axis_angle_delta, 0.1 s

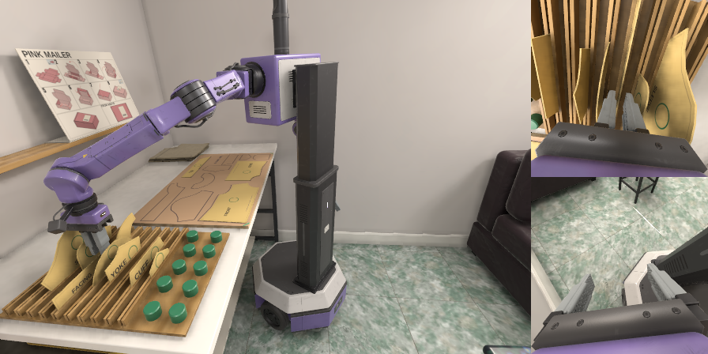R -79 -293 466, -65 14 -75, -1 98 19, 94. L 98 796 869, 0 -1 -100, 86 51 0, 17. Base. Camera -599 924 1286, 59 -70 -41, -78 -62 -7

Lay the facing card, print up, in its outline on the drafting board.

right position: 0.0 0.0 0.0
left position: 0.0 0.0 -2.1; rotation: 0.93 -0.36 -0.05 0.7
base: 0.0 0.0 0.0
